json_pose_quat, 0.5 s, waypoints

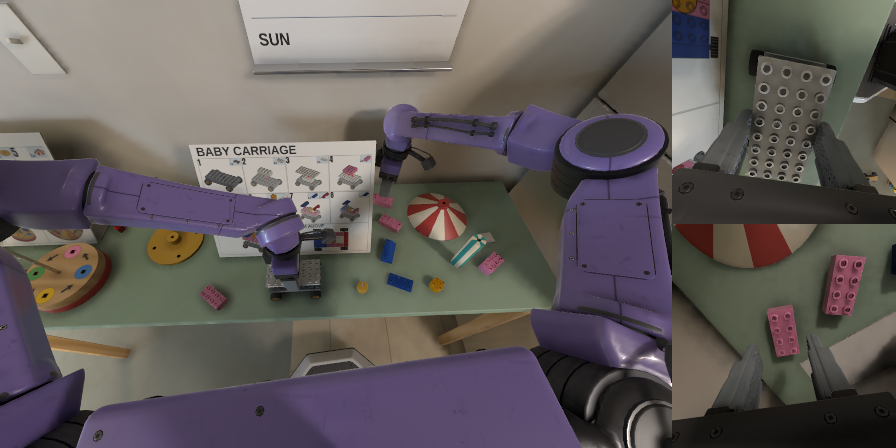R 592 -220 79, 0 0 -100, -88 47 0, 46. L 358 64 73, 0 1 -100, -100 7 0, 63. Base. Camera 120 -9 619, 55 -7 -83, -12 -99 0
{"right": {"position": [0.592, -0.220, 0.079], "rotation": [0.000, 0.514, -0.858, 0.001], "gripper": 0.046}, "left": {"position": [0.358, 0.064, 0.073], "rotation": [0.003, -0.682, 0.731, 0.005], "gripper": 0.063}, "base": [0.000, 0.000, 0.000]}

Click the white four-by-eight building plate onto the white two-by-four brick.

{"left": {"position": [0.358, 0.064, 0.068], "rotation": [0.002, -0.682, 0.731, 0.005], "gripper": 0.052}, "base": [0.000, 0.000, 0.001]}
